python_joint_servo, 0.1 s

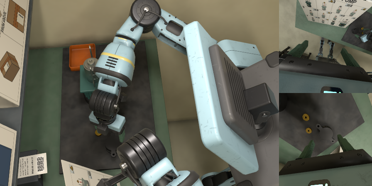R joints -32 139 55 108 -73 70 4, 493 -223 110, -1 0 -100, -80 60 1, 77. L joints 161 23 -86 78 127 -116 65, 442 121 460, 0 0 -100, 0 -100 0, 110. Torso joints 373. Base. Camera 488 421 1337, -9 -54 -84, -98 22 -4
right.servo_j([-0.557, 2.422, 0.956, 1.882, -1.272, 1.217, 0.063])
right.gripper.move(0.077)
left.servo_j([2.819, 0.401, -1.505, 1.355, 2.210, -2.019, 1.130])
left.gripper.move(0.110)
torso.move(0.373)
base.move(0.000, 0.000, 0.000)

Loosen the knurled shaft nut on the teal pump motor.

right.servo_j([-0.425, 2.406, 0.937, 1.858, -1.161, 1.288, 0.484])
right.gripper.move(0.037)
left.servo_j([2.818, 0.402, -1.505, 1.357, 2.210, -2.017, 1.131])
